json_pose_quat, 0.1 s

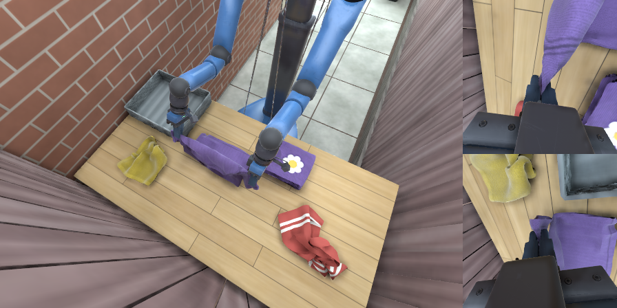R 679 -191 154, 43 0 -91, -91 0 -43, 6. L 710 197 156, 43 -1 -90, -90 1 -43, 6. Base. Camera 958 272 977, -34 -23 -91, -50 86 -3
{"right": {"position": [0.679, -0.191, 0.154], "rotation": [0.154, -0.689, 0.691, -0.154], "gripper": 0.006}, "left": {"position": [0.710, 0.197, 0.156], "rotation": [0.154, -0.687, 0.693, -0.157], "gripper": 0.006}, "base": [0.000, 0.000, 0.000]}

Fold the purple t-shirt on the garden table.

{"right": {"gripper": 0.007}, "left": {"position": [0.710, 0.198, 0.156], "rotation": [0.154, -0.687, 0.693, -0.156], "gripper": 0.000}, "base": [0.002, 0.000, 0.000]}
